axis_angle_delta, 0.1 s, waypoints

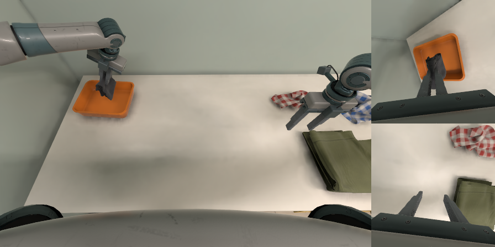R 447 -434 982, 0 0 -100, -1 -100 0, 70. L 683 361 991, 11 47 -88, -16 -86 -48, 11. Base. Head 0 58. Camera 124 -1 1522, 53 0 -85, 0 -100 0

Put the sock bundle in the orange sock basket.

right position: 0.0 0.0 0.0; rotation: 0.08 -0.07 0.99 0.4
left position: 2.8 10.6 -1.6; rotation: 0.85 -0.26 0.45 10.4; gripper: 0.7
base: 0.0 0.0 0.0
head: 0.0 -0.3
